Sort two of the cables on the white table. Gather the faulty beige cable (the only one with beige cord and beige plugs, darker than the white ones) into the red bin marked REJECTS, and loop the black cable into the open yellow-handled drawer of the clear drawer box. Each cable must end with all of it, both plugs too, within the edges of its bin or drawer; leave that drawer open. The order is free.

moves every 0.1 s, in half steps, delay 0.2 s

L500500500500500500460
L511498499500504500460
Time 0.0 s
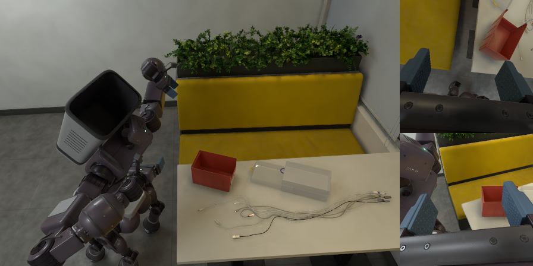C541 R442727470530507595595486471094e363741372 L461721591568573496503492400094e428738663

L526496497501512498460
L547492495501522496500
L566488494501530496500
L581486492501536496460
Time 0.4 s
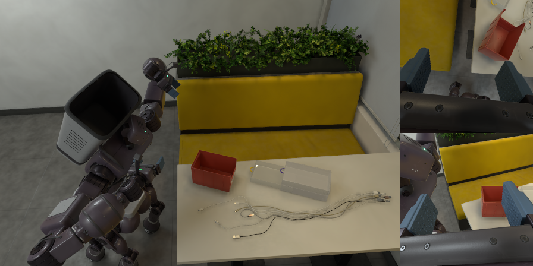C541 R442727470530507595595486471094e363741372 L464721590568573493497492400088e429738663

L586484491502540494470
L588484490502540492500e527514499
L588484490502540492500e532508497
L589488486502540494500e533502495
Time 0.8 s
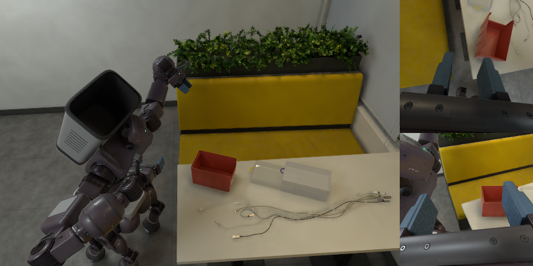C541 R442727470531507595595486471094e363741372 L480718589566571476472494404036e434742663

L590490482502540494500e536494492
L592496468502540494500e547488489
L593504452501538496500e557480483
L586518433503534497500e563472476
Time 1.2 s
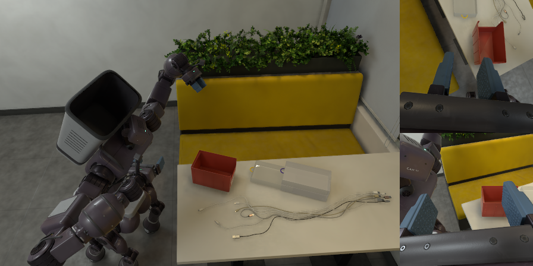C541 R442727470531507595594486471094e363741372 L501716585558569457443497418036e444742662

L574532417502526499500e568474472
L557540404502516499500
L541544400502508501500
L528550396503502503500
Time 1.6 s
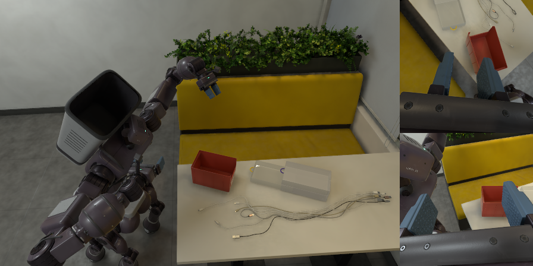C541 R442727470531507595595486471094e363741372 L516721569550569448429499430036e457736656

L518556393503496503500
L511556395501494502500
L507556396501492502500
L506556398501492502500
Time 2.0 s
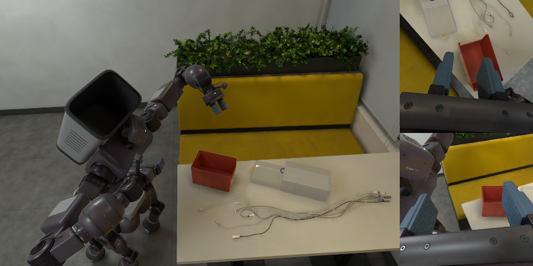C541 R442727470530507595595486471094e363741372 L521732548549571451430499429036e473732647

L509556396503492503500
L509556396503492503500e583492414
L509556396503492503500e576492408
L506554398501492502500
